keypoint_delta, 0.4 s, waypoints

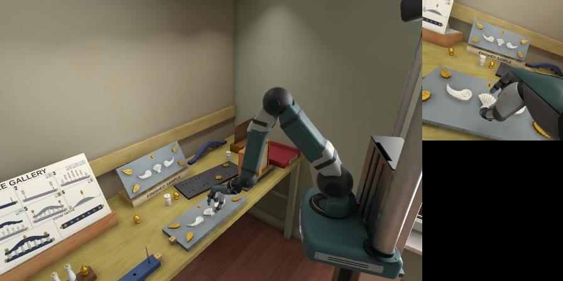R -22 755 906, -36 91 -19, -57 -6 82, 25, tips 15 18 124, 15 74 125, 6 43 73. Base. Camera 833, -2 42 91, 100 4 0

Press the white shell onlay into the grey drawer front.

R492444507503501496498501504t500499500i500503500m500500501 B500500500
